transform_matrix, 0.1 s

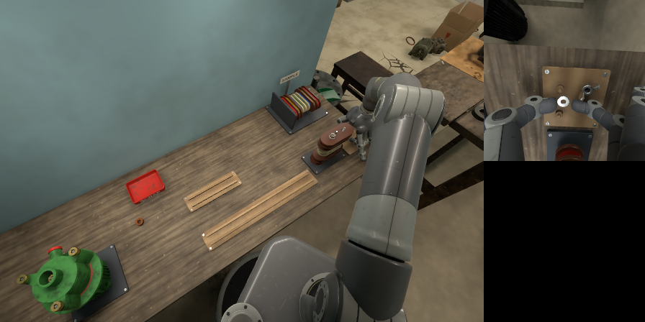R 758 63 11, 0 0 -100, -48 -88 0, 22, tips 0 -24 157, 30 121 160, 0 22 159, -30 118 162. Base. Head 29 60. Camera -2 189 846, 44 24 -87, 49 -87 0
matrix: 0.877 -0.481 -0.001 0.758 -0.481 -0.877 0.002 0.063 -0.002 -0.001 -1.000 0.011; gripper: 0.022; thumb: 0.000 -0.024 0.157; index: 0.030 0.121 0.160; middle: 0.000 0.022 0.159; ring: -0.030 0.118 0.162
base: 0.000 0.000 0.000
head: 0.507 1.049

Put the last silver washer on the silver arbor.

matrix: 0.877 -0.481 -0.002 0.758 -0.481 -0.877 0.001 0.063 -0.002 0.000 -1.000 0.009; gripper: 0.023; thumb: 0.000 -0.024 0.158; index: 0.030 0.125 0.156; middle: 0.000 0.022 0.160; ring: -0.030 0.121 0.159
